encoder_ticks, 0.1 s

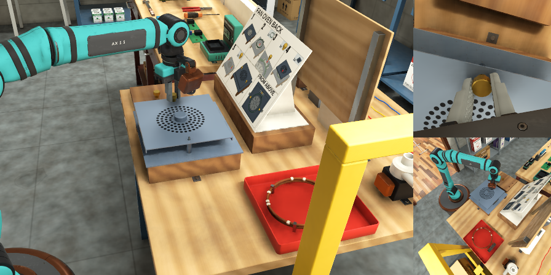R joints 4 8 87 0 84 87, 744 -48 984, 0 0 -100, 100 -1 0, 23. Camera 26 -944 1649, 57 58 -59, 73 -68 3
2094,2143,3043,2049,3003,3033,23

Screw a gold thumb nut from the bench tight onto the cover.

2093,2143,3043,2049,3004,3466,0
